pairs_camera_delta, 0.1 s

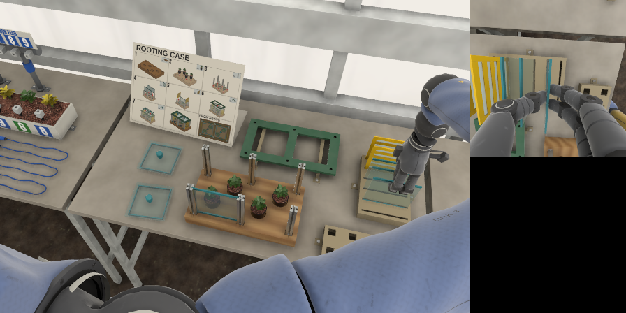R 480 78 1147, 1 61 79, -25 77 -59, 0, tips 0 -11 176, 15 10 177, -15 10 178. Base. Camera 1111, -1 -61 -79

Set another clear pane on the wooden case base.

position x=-2 y=-27 z=-34 thumb thumb_x=+0 thumb_y=+22 thumb_z=-11 index index_x=+0 index_y=-17 index_z=-8 middle middle_x=+0 middle_y=-18 middle_z=-8 | base forward=+0 left=+0 turn_left=+0.0
